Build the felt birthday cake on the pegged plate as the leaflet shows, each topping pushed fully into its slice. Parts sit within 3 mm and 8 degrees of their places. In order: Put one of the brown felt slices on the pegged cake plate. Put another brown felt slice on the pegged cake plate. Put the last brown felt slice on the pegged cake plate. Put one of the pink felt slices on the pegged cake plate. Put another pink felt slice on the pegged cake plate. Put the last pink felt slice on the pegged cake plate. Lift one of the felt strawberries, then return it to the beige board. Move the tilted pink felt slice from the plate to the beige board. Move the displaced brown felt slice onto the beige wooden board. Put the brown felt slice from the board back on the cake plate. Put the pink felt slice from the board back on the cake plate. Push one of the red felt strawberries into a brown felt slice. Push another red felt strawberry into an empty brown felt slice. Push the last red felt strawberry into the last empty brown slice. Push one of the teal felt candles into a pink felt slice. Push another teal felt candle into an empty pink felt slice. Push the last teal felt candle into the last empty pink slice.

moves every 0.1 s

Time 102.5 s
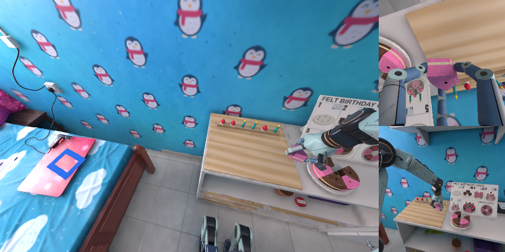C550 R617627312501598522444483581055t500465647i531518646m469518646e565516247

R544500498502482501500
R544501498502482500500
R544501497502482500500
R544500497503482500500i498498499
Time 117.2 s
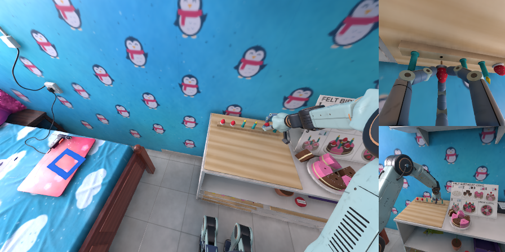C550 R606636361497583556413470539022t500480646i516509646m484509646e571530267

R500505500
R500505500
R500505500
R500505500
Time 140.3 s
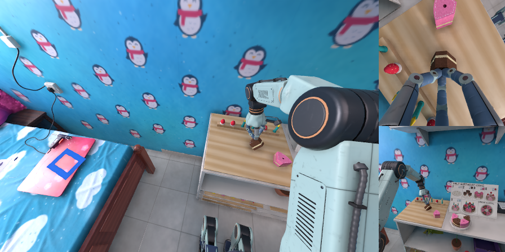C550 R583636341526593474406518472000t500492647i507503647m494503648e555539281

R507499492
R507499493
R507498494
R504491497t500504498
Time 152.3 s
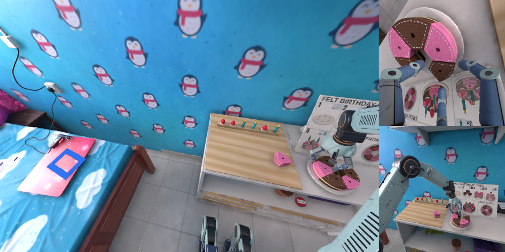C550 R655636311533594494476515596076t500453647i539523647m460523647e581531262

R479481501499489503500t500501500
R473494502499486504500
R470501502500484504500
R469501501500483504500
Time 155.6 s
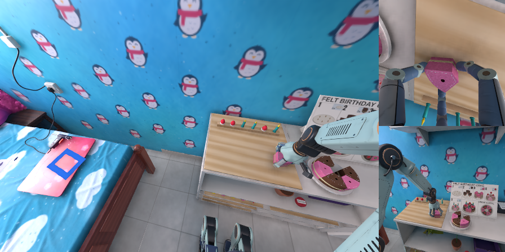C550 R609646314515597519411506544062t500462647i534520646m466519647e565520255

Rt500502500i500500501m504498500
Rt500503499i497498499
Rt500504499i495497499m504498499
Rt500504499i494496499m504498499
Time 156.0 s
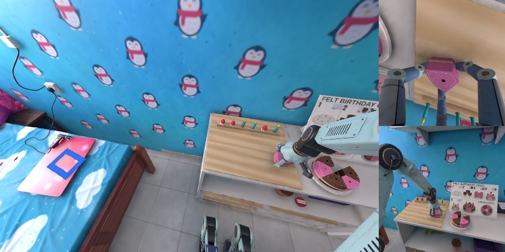C550 R609646314515597519411506544059t500463646i533519647m468518647e565520255

hold
Ri495497499
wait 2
R503488499
R507475499499499500500
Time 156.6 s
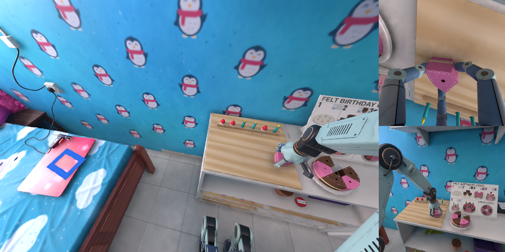C550 R609644314515597519411506544057t500464646i532518646m468518646e565519254

R520467498499498500500
R534466498500496500500
R543471497500495500500
R548477496500495500500
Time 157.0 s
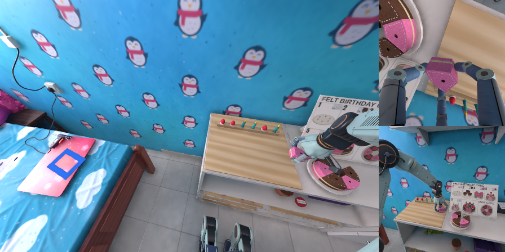C550 R623630313514597519408506539057t500464646i532518646m469518646e566517249

R551486495500494500500
R553494495499494500500
R554498496499494500500
R554500496500494500500
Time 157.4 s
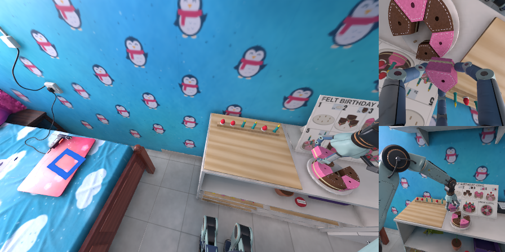C550 R645626311511597519405505531056t500464646i532518646m469518646e577523252

R554502495501494500500
R552503495500495500500i497499499
R540506497500496500500
R527507498m503498499
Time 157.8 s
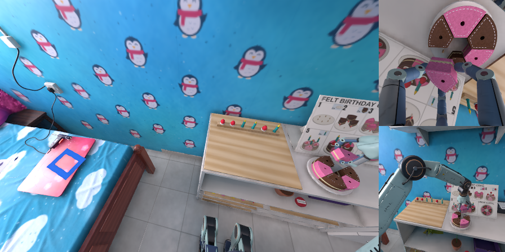C550 R667627308508598520403504523056t500465646i531518646m469518646e592532255

R513504499500499499500
R504501499
hold
hold
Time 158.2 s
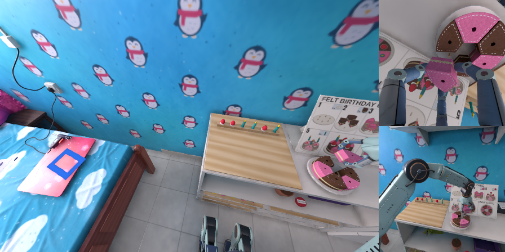C550 R670629308509598520403504522055t500465646i531518646m469517646e595534255

Ri497498500
hold
hold
R499506500501499499500
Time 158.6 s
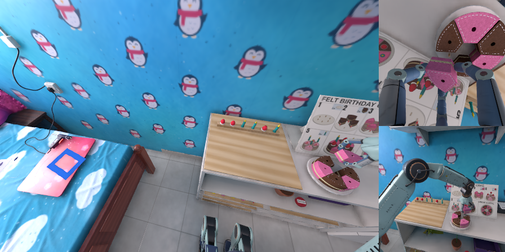C550 R670629308509597521403505522055t500465646i531518647m469517646e594534255

R498512500502499498500
R498514500
R499513499
R499512498
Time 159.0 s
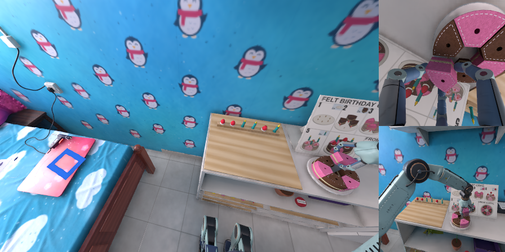C550 R670635308511597522402506521055t500465646i531518647m469517646e595535256

R498511498
R498509498
R499508499i498498499
R499508499
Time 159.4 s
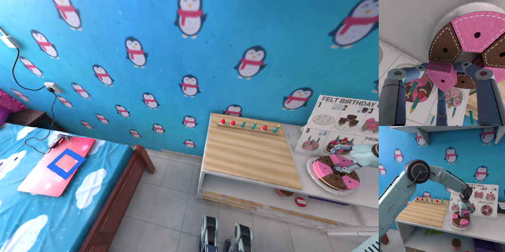C550 R669638307511597522402506521055t500465646i531518647m469517646e595536256

R500508500
R500508500
R500507500
R500504500i497499499
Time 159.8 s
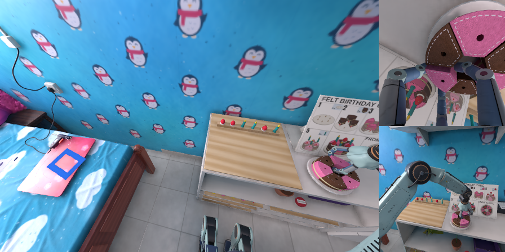C550 R669642307510597522402506521054t500465646i531517646m470517646e596537257

hold
hold
hold
hold
R500505500
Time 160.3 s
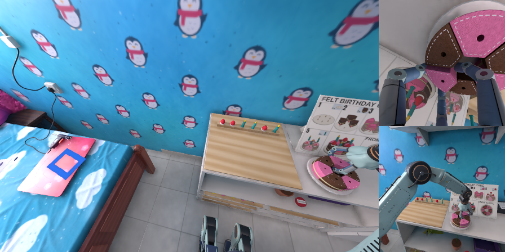C550 R669642307511597522402506521054t500465646i531517646m470517646e596537257

R500509500i498499500m502499500
R500507500t500501500i499500500m501500500
R500503500t500499500i501501500m499501500
Rt500496500i503502500m497502500
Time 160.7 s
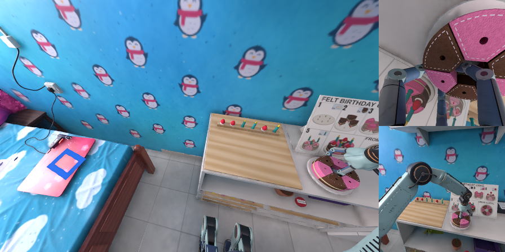C550 R669644307511597522402506521055t500465646i531518646m469517646e597538257

Rt500494500i505502500m495503500
Rt500489500i509505500m491505500
Rt500492500
Rm495503500
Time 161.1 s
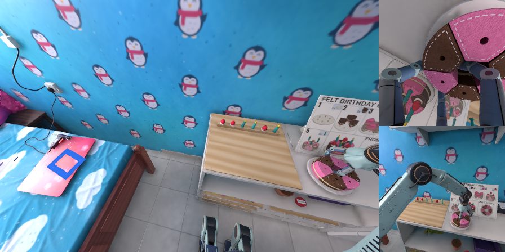C550 R669645307511597522402506521075t500454646i539522646m461522646e597538257

hold
hold
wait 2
R500492500
R500484500
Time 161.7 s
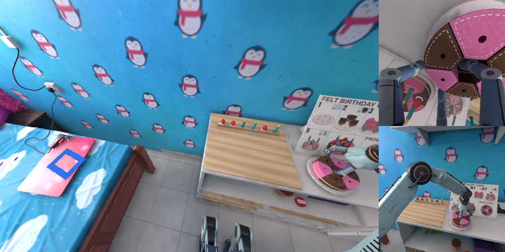C550 R669642307510597522402506521077t500454646i541523646m460523646e597537257

R500476500
R499471500
R493474501501500501500
R483480503503501501500
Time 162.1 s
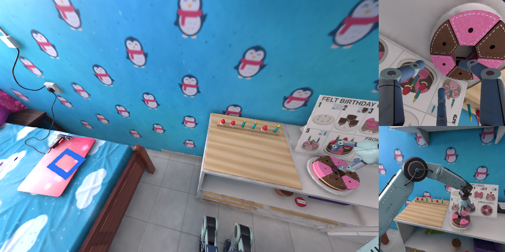C550 R668632307510597523402505522077t500454646i541523646m460523646e593533255

R468490507504502502500
R456497511506503503500t500506500i495497500m505497500
R451500515507504504500t500512500i490494500m511494500
R451500517507504504500t500512500i490494500
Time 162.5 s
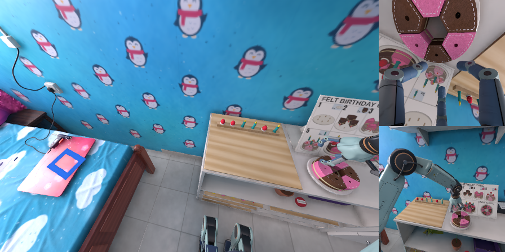C550 R648630313508595532404499527062t500462646i535520646m466519646e582525253

R453500521507504504500t500511500i490495500m510495500
R455500525507504505500i493496500
R456500527507504505500t500508498i490495497m510495497
R457501528507504505500t500504500i497498500m503498500
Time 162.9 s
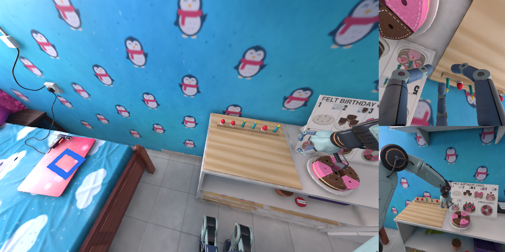C550 R628630325505591541406490533040t500472645i524514645m476514645e573521252

R459501531507503505500t500502500i497498500m503498500
R462501534507503505500t500513496i484491494m515491494
R467502538507504505500t500500501i499500501m500500501
R472503542507504505500t500508497i490495496m510494496
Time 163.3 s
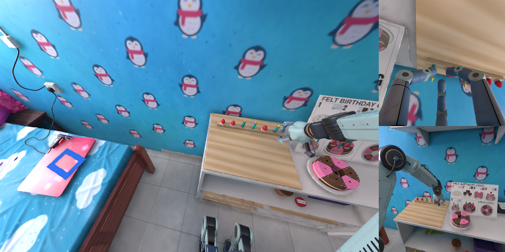C550 R612630341501587550409480537025t500478645i517510644m483510644e569521256

R479504545507503505500t500493503i508504504m492504504
R485504546507502504500
R490504537505502503500
R494502526503501502500i503502501m497502501
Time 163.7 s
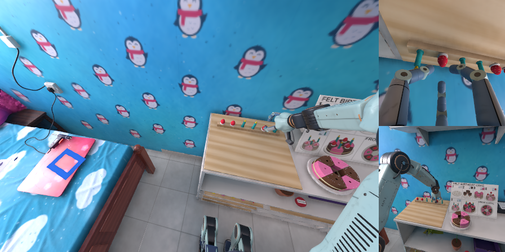C550 R606632358499583556412473538037t500473647i523513647m477513647e569527264

R497501513502501502500
R500500504
R500500500501500500500
R500500500
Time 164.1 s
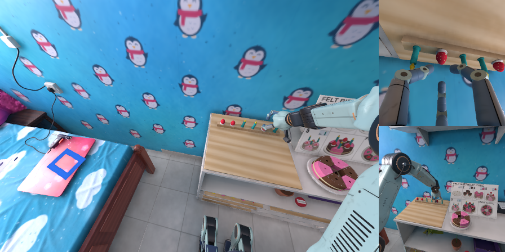C550 R605632361498582558412471538038t500473647i523513647m477513647e570528265

hold
hold
R501509500
R501519500499500500500
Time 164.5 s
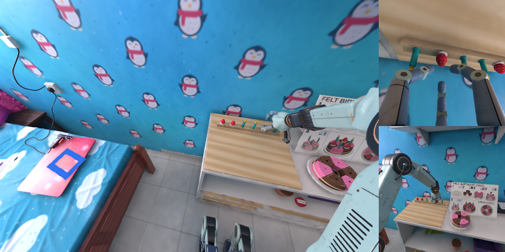C550 R606635361498582557412471538038t500473647i523513647m477513647e570529266

R501520501
R501516501t500502500i499499500m501500500
R500513500t500505498i495497498m505497498
R500510499t500504500i497498500m503498500
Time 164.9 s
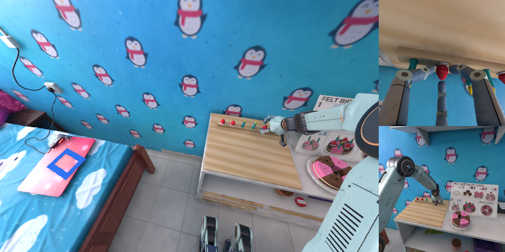C550 R606642361498582557412472538032t500476646i521512646m479512646e572532269

Rt500503499i496498499m504498499
R500501500t500499501i501501501m499501501
Rt500499500i500500501m500500501
Rt500504500i497498500m503498500
Rt500505500i495497500
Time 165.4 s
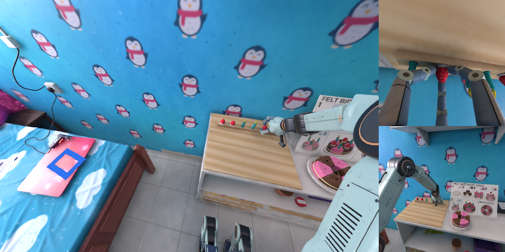C550 R606643361498582557412472538027t500479646i518511647m482511647e573533270

Ri495497500m505497500
Rt500501500i499499500m501500500
Rt500503498i495497497m504498498
Rt500504498i494496496m505497497
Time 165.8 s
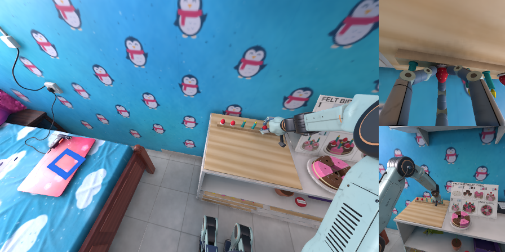C550 R606643361498582557412472538024t500480646i517510647m483510646e572533270

hold
Ri495497498
hold
hold
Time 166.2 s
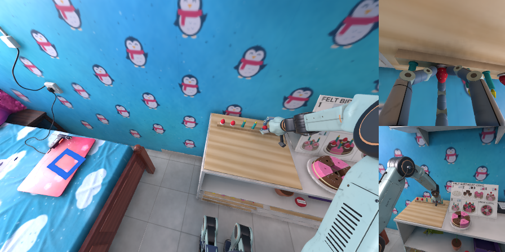C550 R606643361498582557412472538023t500480646i517509646m483509646e573533270

R500488500t500503499i497498499m503499499
R500475500
R501461498
R505454495500502500500i496498498m502498499
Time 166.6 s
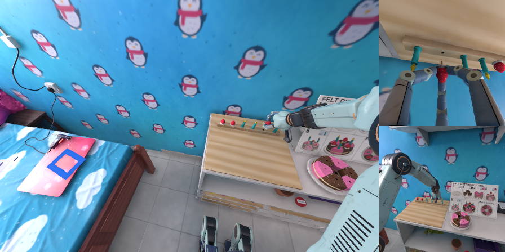C550 R606632360498582557412472538023t500480646i517509647m484510646e570528266

R515462484499506500500
R526475473498510501500
R533488466498512501500
R536496463498514500500m503498499
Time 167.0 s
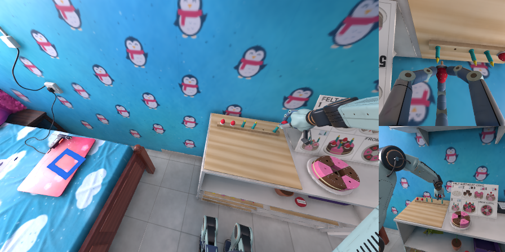C550 R616620350505583555418472550023t500480646i516509646m483509646e568522256

R537500463498514500500m504498498
R537501463498514500500t500504498i496497498
R536501463498515500500
R536501462499515499500
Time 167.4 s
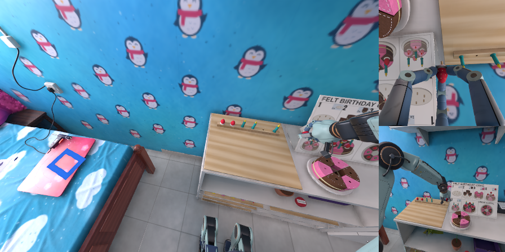C550 R634620331518584551433473569022t500481646i517509646m484509646e569519251

R536502462500514499500
R536504462500514499500
R535510465500514499500t500503499i496498498m503498499
R532515467501513499500t500502499m502499499
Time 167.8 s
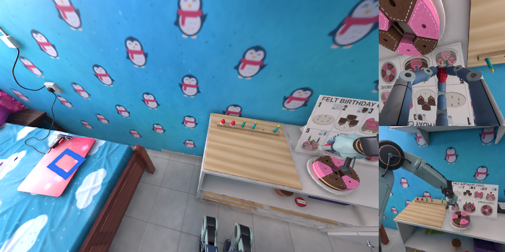C550 R650623315529584546449473581022t500481646i516509646m484509646e572519248

R525516474501510499500i497499499
R516513483500507499500
R508508492
hold
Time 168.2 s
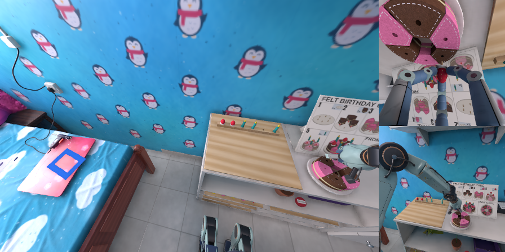C550 R656628308534583544456473585022t500481646i516510646m483509646e576520248

hold
hold
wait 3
R500501500
R500503500500500501500
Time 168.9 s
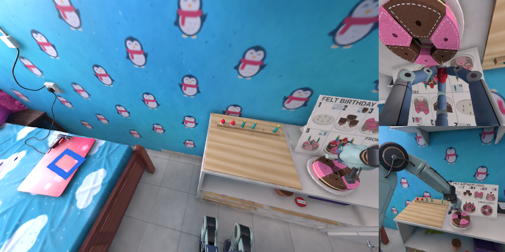C550 R656628308534583544455473585022t500481646i516510646m483509646e576520248

R500505500501500502500
R500505500
R499504499500501501500
R499505500
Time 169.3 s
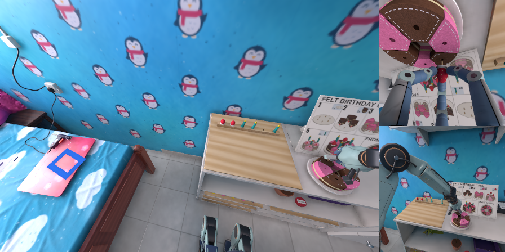C550 R656630308532584544457471585022t500481646i516510646m483509646e578521248

R500505500
R501505500
R500505500i497497499
R500505500
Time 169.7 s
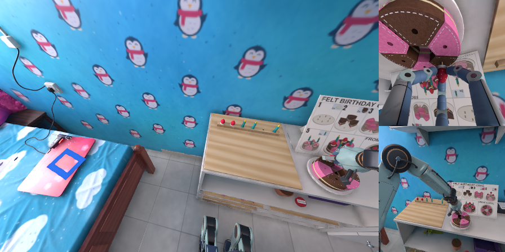C550 R656633308532584544457471586022t500481646i517509646m483509646e579522249

R500505500
R500505500
R500504500
R500504500
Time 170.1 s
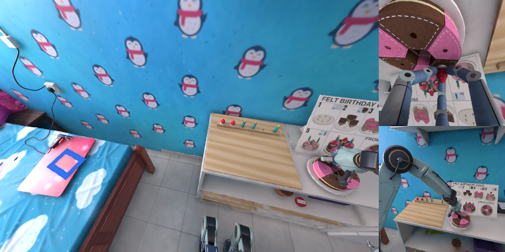C550 R656635308532584544457471586022t500481646i517509647m483509646e580522250

R500504500
hold
hold
Rt500501500i497499499m501499500
Ri499500500
